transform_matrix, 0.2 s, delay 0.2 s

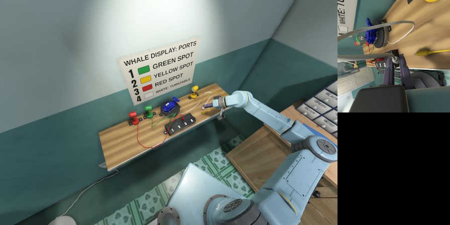R 512 282 99, -19 77 -61, 63 -38 -68, 11. Base. Head 33 55. Camera 1 223 693, 48 31 -82, 54 -84 0
matrix: 0.754 0.628 -0.191 0.512 0.515 -0.385 0.766 0.282 0.408 -0.676 -0.613 0.099; gripper: 0.011
base: 0.000 0.000 0.000
head: 0.568 0.961

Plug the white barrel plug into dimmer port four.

matrix: 0.542 0.835 -0.100 0.488 0.571 -0.278 0.772 0.283 0.617 -0.476 -0.627 0.098; gripper: 0.000
head: 0.566 0.960
